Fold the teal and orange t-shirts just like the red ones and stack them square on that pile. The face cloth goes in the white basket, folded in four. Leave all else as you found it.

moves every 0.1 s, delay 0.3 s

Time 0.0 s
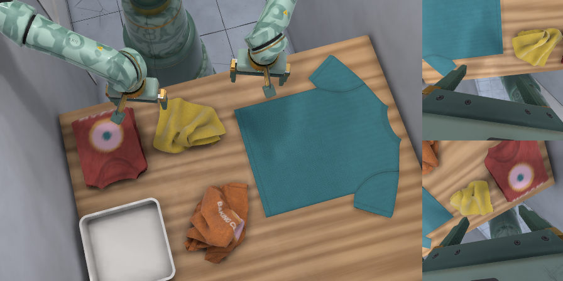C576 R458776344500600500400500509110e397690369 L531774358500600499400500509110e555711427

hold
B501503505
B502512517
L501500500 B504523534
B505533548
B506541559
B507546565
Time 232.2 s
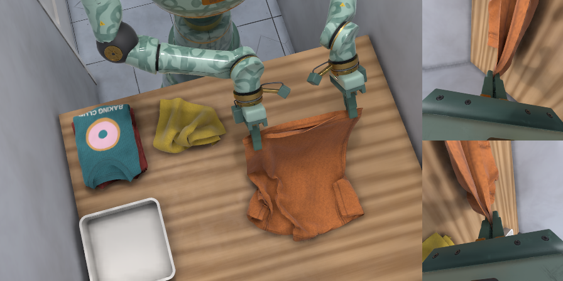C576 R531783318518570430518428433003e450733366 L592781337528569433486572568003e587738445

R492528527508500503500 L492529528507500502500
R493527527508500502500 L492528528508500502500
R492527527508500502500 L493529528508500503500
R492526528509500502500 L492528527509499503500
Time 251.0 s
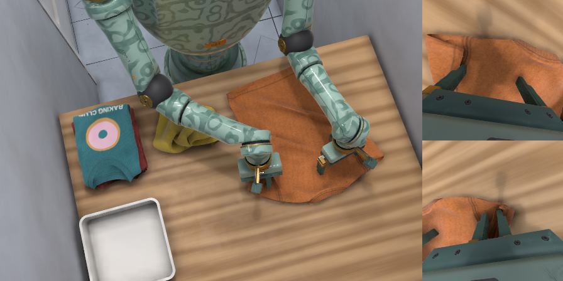C576 R538825298517592465402512484020e465776352 L594827315510598481412500452110e560785392

R477500495
R477500495
R478501495
R481500496
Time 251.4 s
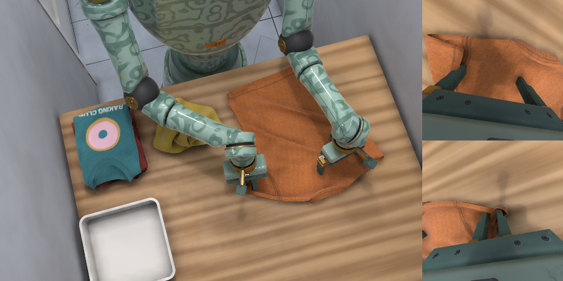C576 R529825297517592465402512484020e456778352 L594827315510598481412500452110e560785392

R487500497
R493500499
hold
hold
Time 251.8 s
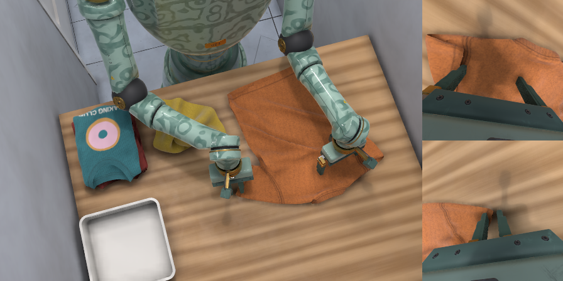C576 R519826295517592465402512484020e448780353 L594827315510598481412500452110e560785392

hold
hold
R503494503502506502508
R506489506505511504512
R512490509505512504500
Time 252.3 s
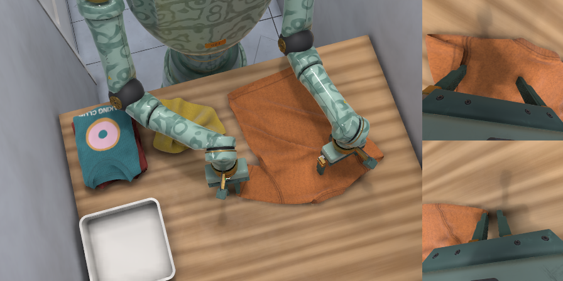C576 R517826295517592465402512484020e447780353 L594827315510598481412500452110e560785392

R515495510505510503503
R516498510505509503500e524494500
R516499509504508502500e523493500
R512505506502506501500e516495501
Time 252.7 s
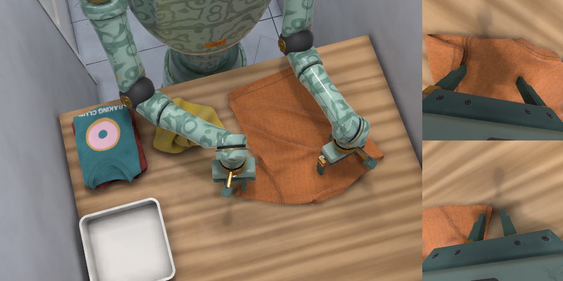C576 R520823297509594468400509496032e454780353 L594827315510598481412500452110e560785392

R509510504501503501500
R504508502
R502502500500500500500
hold
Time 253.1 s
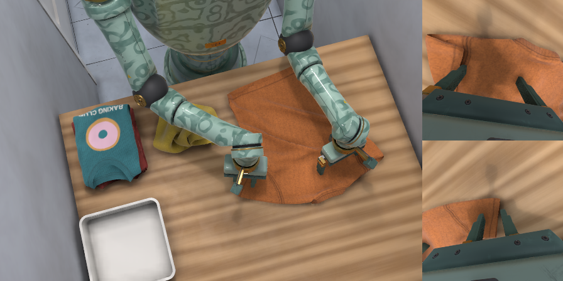C576 R526824300503596473401505509035e463777354 L594827315510598481412500452110e560785392

R500500500
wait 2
R500500500
R500501499
R500503499
R500503499
R500503500
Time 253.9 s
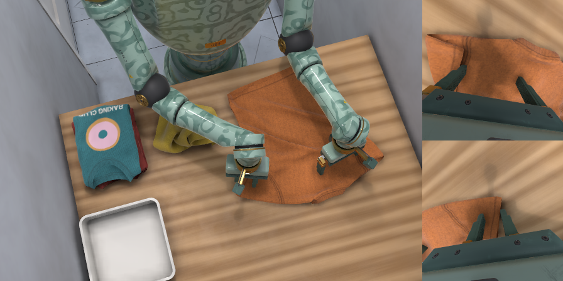C576 R527825301502596473401505509035e464777354 L594827315510598481412500452110e560785392

R500502499
R500503499
R500503499
R501503500500500500495
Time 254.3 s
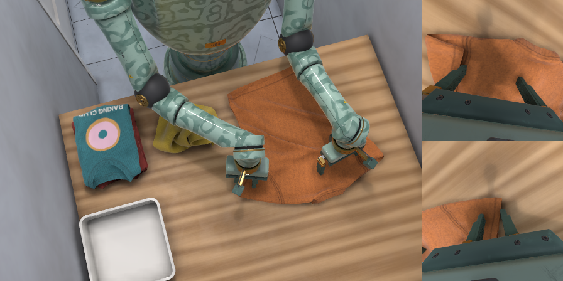C576 R527826300502596473401505509035e464777354 L594827315510598481412500452110e560785392

R502503500
R503503500501500500490
R504502500
R504502500500500500490
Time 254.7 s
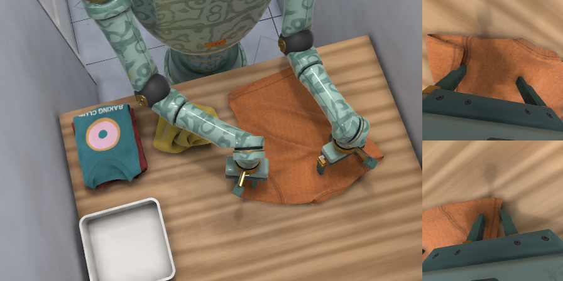C576 R527827300502596473401505509035e464777354 L594827315510598481412500452110e560785392

R503503500 L500503500
R503503500500500500490
R503502500
R503503500500500501491
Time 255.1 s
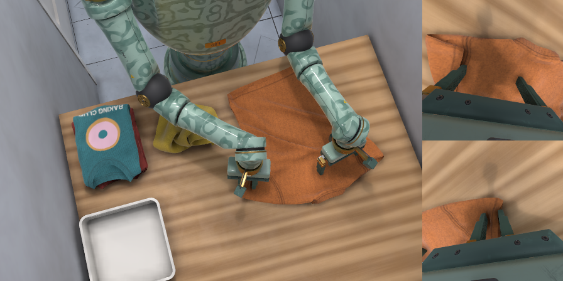C576 R528827300503596473401505509025e465776353 L594827315510598481412500452110e560785392

R503503500500500500495
R503503500501500500497
R503502500501500500497
R502503500
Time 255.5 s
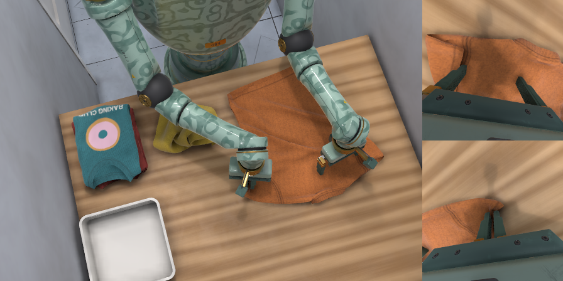C576 R529827300503596473401505509007e466775353 L594827315510598481412500452110e560785392

hold
hold
hold
hold
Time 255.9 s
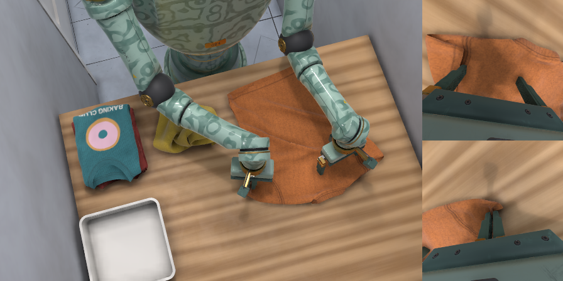C576 R530827299503596474401506509005e467775353 L594827315510598481412500452110e560785391

hold
hold
hold
hold
hold
hold
hold
hold
hold
hold
hold
hold
hold
hold
hold
hold
R500504500
hold
R500503500
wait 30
R500500500 L502501501500500502490
R500497500 L504499502499500503490
R500495500 L508499504498499504490
R500495501 L511499506498499504490
R499496501 L513500508499499503460
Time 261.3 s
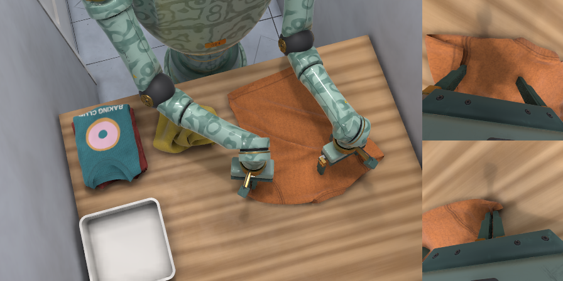C576 R530827299503596474401505509005e468774353 L594827315509598481412499452110e560785391

R498498500 L514501508499498503460
R497499499 L512501507498498502478
R496499499 L512501506499499502487
R492499499 L511501504
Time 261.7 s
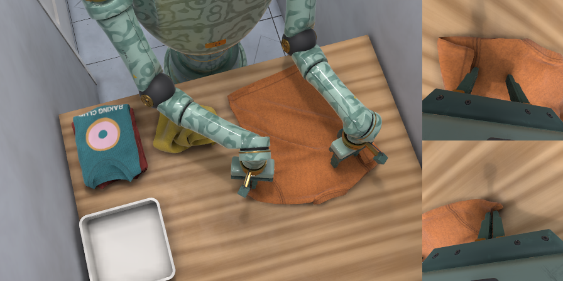C576 R530825299503596474401505509004e467775353 L599826318505598479413494451052e562785392

R488500497 L511501503
R484500496 L509501503
R482500496 L508501503
R482500496 L509502503
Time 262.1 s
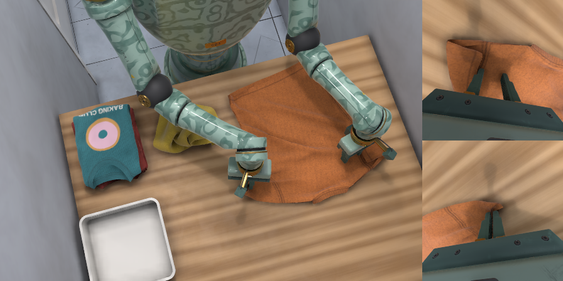C576 R528825299503596474401505509005e466775353 L603826320502598478414491450038e564785393

R484500496 L511502504500500500497
R486500497 L514502505
R488501497 L515502505
R489500497 L515502505
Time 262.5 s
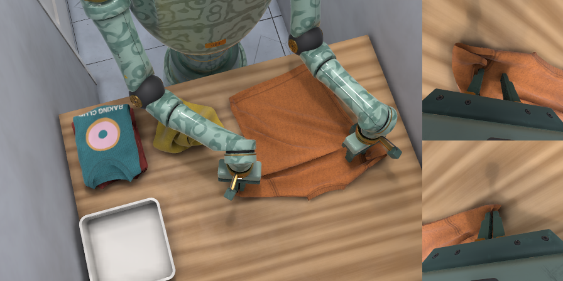C576 R521825297504596474401506509005e461778353 L607826320502598478414491450035e566785393

R490500497 L516502505
R491500497 L517501505
R491501497 L518501506500500499503
R493500498 L516502505
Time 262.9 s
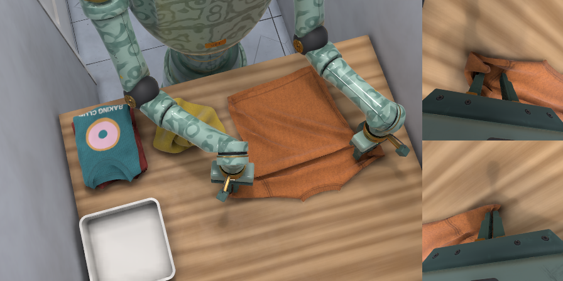C576 R517825297504596474401506509005e457779354 L612826322502597478414490450034e570785393

L511502504
hold
L503502501
hold
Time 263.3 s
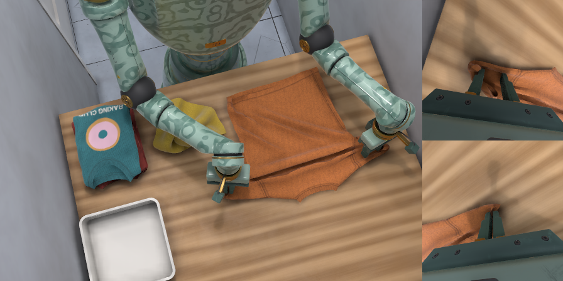C576 R514825296504596474401506509005e455780354 L618826323502597478414491450036e573784393

R498500500
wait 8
R501500500 L498501500
R502499500 L495501500
R503498500 L494500499
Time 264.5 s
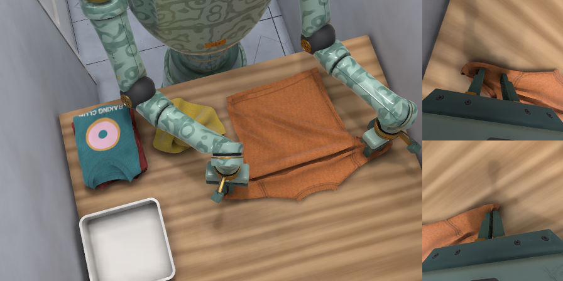C576 R514825296503596474401506509005e454780354 L619826324502597478414491450036e574784393

R503498501 L494498499
L496496500
R500499500 L499495501
L502497505
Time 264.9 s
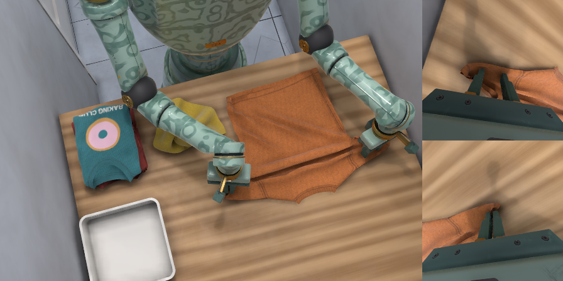C576 R515825296503596474401506509005e455779354 L617826323502597478414491450036e573784393

R498499499 L505499508
R497499499 L507500511
R496499498 L507499511
R496500498 L506500511
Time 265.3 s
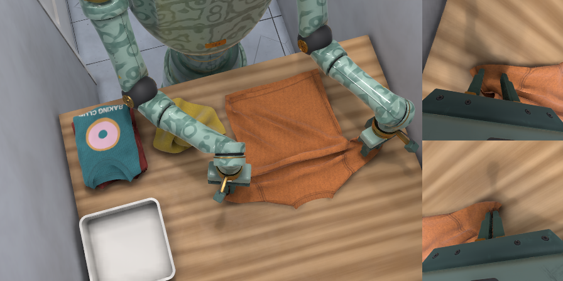C576 R515824296503596474401505509004e456779354 L617825324503597478414491450036e572784393

R496500498 L506500511
R496500499 L505500511
R497500499 L505500510
R496500499 L504500510
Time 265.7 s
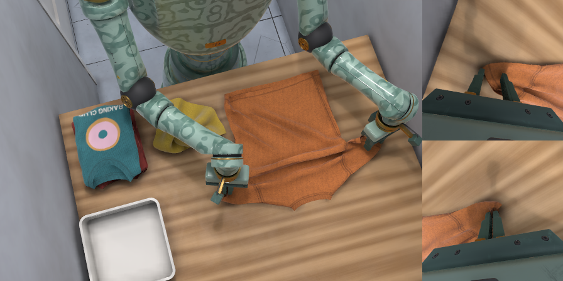C576 R513824295503596474401505509004e455779353 L620825329503597478414491450036e573785395

R496499498e495499497 L504500511
R497499499 L503500509
R498499499 L502500506
R499500500 L501500503
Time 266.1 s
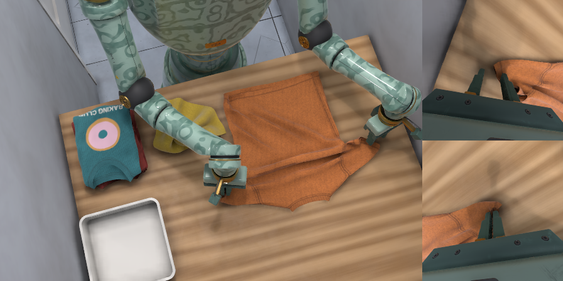C576 R512824295503596474401505509004e454780353 L622825333503597478414491450036e573786398

hold
hold
hold
R499499500 L499500499 B500500501
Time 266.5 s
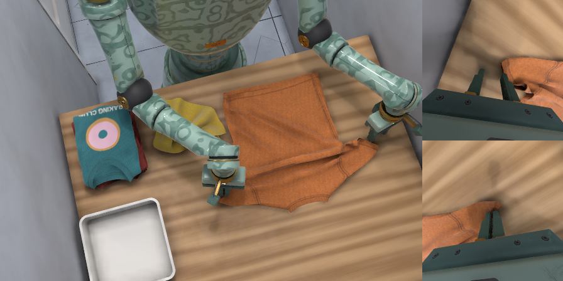C576 R511824294503596474401505509004e452779353 L623825335503597478414491450036e573787399

R497499500 L498500497 B500500503
R494500500500501500500 L496499495500501500500 B500500505
R491500499500502500500 L494499493500502500500 B500500508
R489500499500503500500 L492499490500502500500 B500500511
R487499499500503500500 L491500487500503500500 B500500514
R484499498500503501500 L489500485500503500500 B500500517
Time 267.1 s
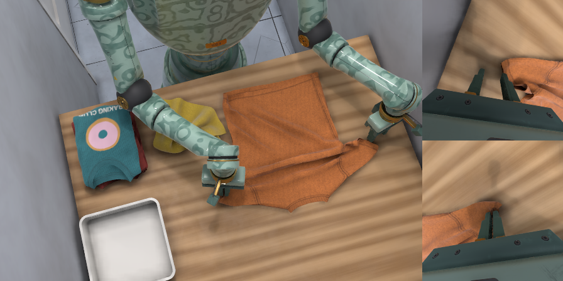C576 R511824294503596474401505509004e452780352 L623825335503598478414491450036e573787399

R482499498499504501500 L488500484500504500500 B500500519
R480500498500504500500 L487499482499504500500 B500500520
R479500498500505500500 L485499480499505500500 B500500521
R478500497500505500500 L484499480500505500500 B500500523
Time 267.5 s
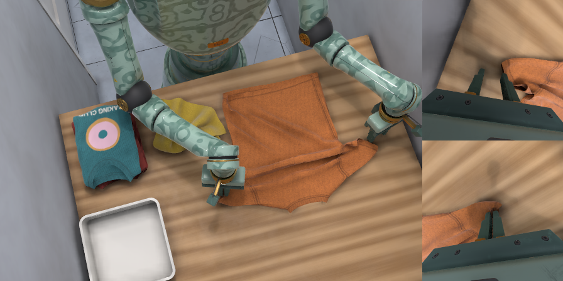C576 R511824294503597474401505509004e452781352 L623825335503598478414491450036e574786400

R478500498500505500500 L484499479500505500500 B500500524
R477499498500505500500e483503501 L485499479500505500500 B500500525
R477500498500505500500 L484500479500505500500 B500500525
R478500497500505500500 L484499479499505500500 B500500524
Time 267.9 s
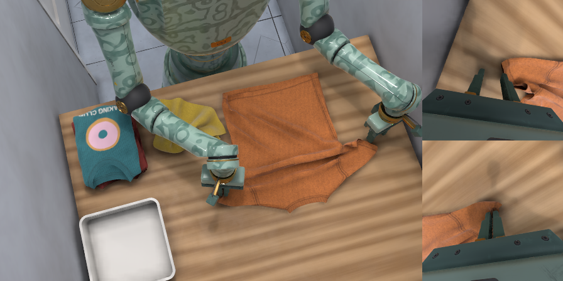C576 R511824294503596474401505510004e451783351 L623825335503598478414491450036e574784401

R479500498500504500500 L485500480499504500500 B500500523
R479500499500504501500 L486499481500504500500 B500500522
R481499498500504501500 L487499482500504500500 B500500520
R483500498500504500500 L487499484500504500500 B500500518
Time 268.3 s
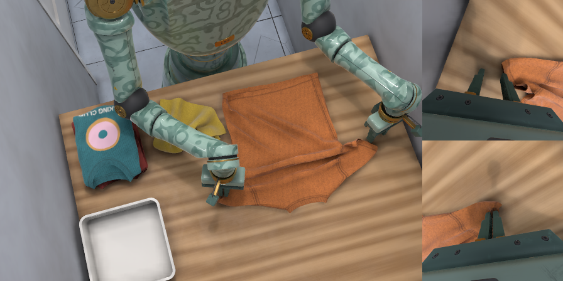C576 R511824294503596474401506510004e450784348 L623825335503597478414491451036e575782402

R485499498500503500500 L489500486500503500500 B500500516
R486499499500503500500 L491500488500503500500 B500500514
R489500499 L493499490 B500500512
R492500499500502500500 L495499493499502500500 B500500509
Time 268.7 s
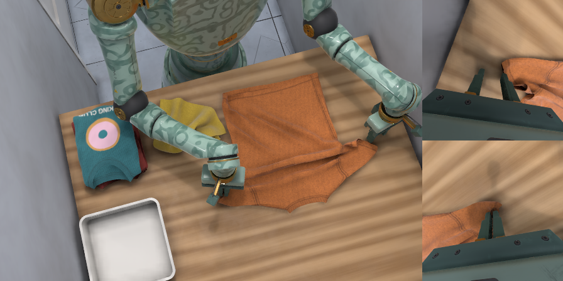C576 R511824294503596474401505509004e449785347 L623825335503598478414491450036e576780403

R495500499 L496499495 B500500506
hold
hold
hold
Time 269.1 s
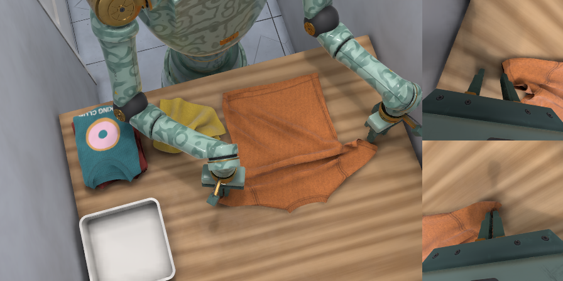C576 R511824294503596474401505509004e449785346 L623825335503597478414491450036e576779403

R500500500
Re499496500 L500501500e501496501
Re498490501 Le503490503
R499500501e498485502 Le504484504
Re498482502 Le504481505
Re498482502 L500499502e504481504
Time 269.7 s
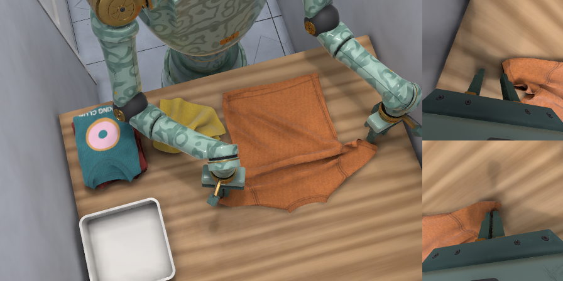C576 R511824294503596474401505509004e449785346 L623825334502597478414491450036e576778404

R500499500e499484502 Le503483503
Re499488501 L499499501e502487502
Le501492501
hold
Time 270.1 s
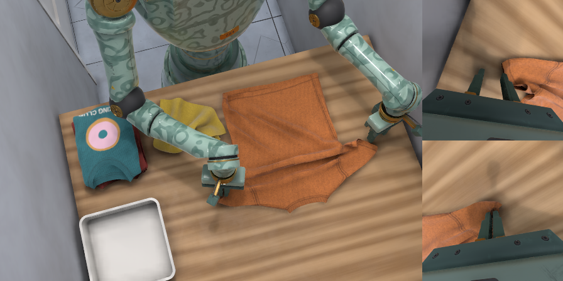C576 R511825294503596474401505509004e448778347 L623825335503597478414491450036e578771405

hold
L500498500500500500505
L495490500500501499500
L489481501500503497515
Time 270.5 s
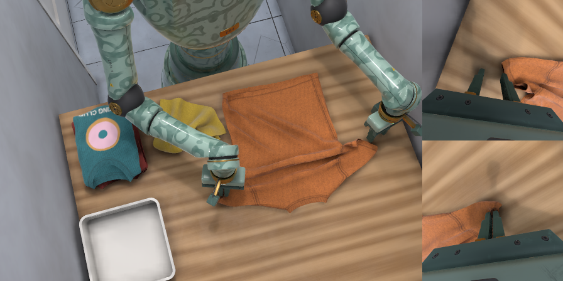C576 R511825294503596474401505509004e448774347 L623825335503597478414491450036e579767406

L480476504500504495500
L474476506500505495510
L468484508501505497500
L464493510503505499509
